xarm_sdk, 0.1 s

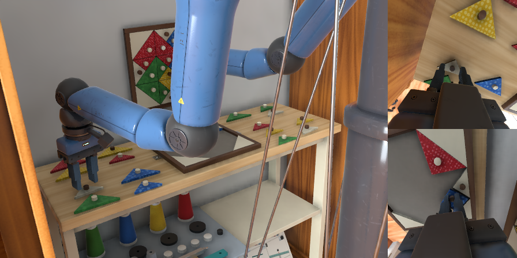R 571 -23 41, 0 0 -100, 100 -2 0, 12. L 431 374 34, 6 3 -100, 27 -96 -1, 36. Base. Camera -442 573 490, 80 -48 -37, -53 -85 -6
right.set_servo_cartesian([570.6, -22.5, 40.6, -179.8, 0.0, 88.6])
right.set_gripper_position(109)
left.set_servo_cartesian([431.2, 374.2, 34.2, -179.6, -4.0, 15.4])
left.set_gripper_position(328)
base.move(0.0, 0.0, 0.0)

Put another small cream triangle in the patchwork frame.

right.set_servo_cartesian([570.6, -22.4, 35.1, -179.7, 0.0, 88.6])
right.set_gripper_position(5)
left.set_servo_cartesian([431.4, 374.3, 32.0, -179.8, -3.9, 15.5])
base.move(0.0, -0.1, 0.0)
